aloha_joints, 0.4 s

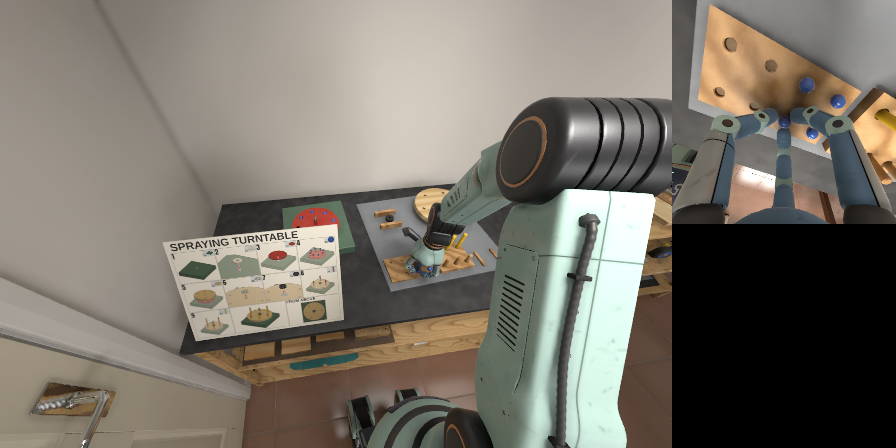R joints 17 28 117 5 27 68, 395 -132 30, 1 0 -100, 0 -100 0, 19, tips 0 -17 146, 15 9 146, -15 9 146. Torso joints 274. Base. Camera 50 199 692, 66 -10 -74, -14 -99 0
[0.305, 0.486, 2.048, 0.090, 0.467, 1.185, 0.13, 0.000, -0.017, 0.146, 0.015, 0.009, 0.146, -0.015, 0.009, 0.146, 0.274, 0.000, 0.000, 0.000]

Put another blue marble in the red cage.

[0.304, 0.491, 2.048, 0.082, 0.462, 1.195, 0.08, 0.000, -0.011, 0.146, 0.014, 0.007, 0.146, -0.015, 0.009, 0.146, 0.273, 0.000, 0.000, 0.000]
